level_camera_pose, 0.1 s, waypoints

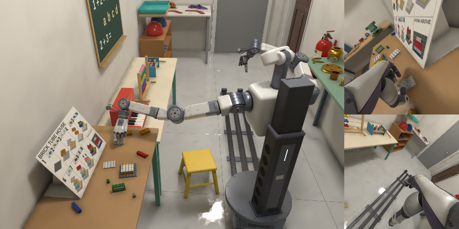R 499 842 1842, 0 100 0, -17 0 99, 96, tips 15 -12 123, 21 106 124, 4 106 125, -13 107 122, -28 104 102. L -349 1053 1289, -8 99 -6, 14 7 99, 18, tips 17 -24 106, 17 -70 107, 6 -43 74, -10 -40 66, -21 -39 60. Base. Camera 1076, -1 56 83, 100 2 0
R625710710500600500483500599096t500500500i500500500m500500500r500500500l500500500 L413763572492599494514507599018t500500500i500500500m500500500r500500500l500500500 B500500500

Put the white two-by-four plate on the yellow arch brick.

L413767573492599494514507599019i500499501r500500499l501500500
